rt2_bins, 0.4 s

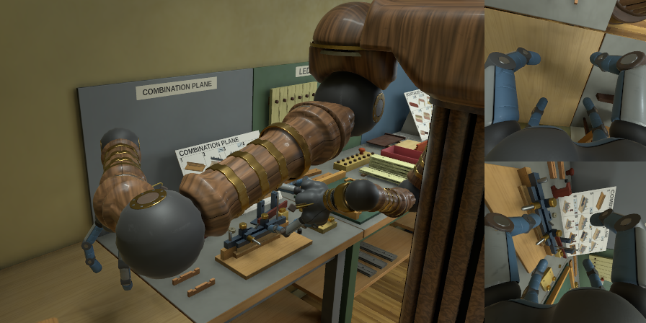R 424 90 171, 89 12 -43, 37 -76 54, 129, tips 0 -74 179, 74 0 179, 0 74 179, -75 0 179. L 398 573 170, 0 0 -100, -47 -88 0, 129, tips 0 74 179, 74 0 178, 0 -74 179, -74 0 179. Base. Camera -451 874 728, 76 -55 -33, -58 -81 1

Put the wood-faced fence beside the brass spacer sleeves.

0 165 76 132 136 173 120 86 128 128 128 128 128 128 128 128 128 128 128 128 128 128 128 128 128 128 86 128 128 128 128 128 128 128 128 128 128 128 128 128 128 128
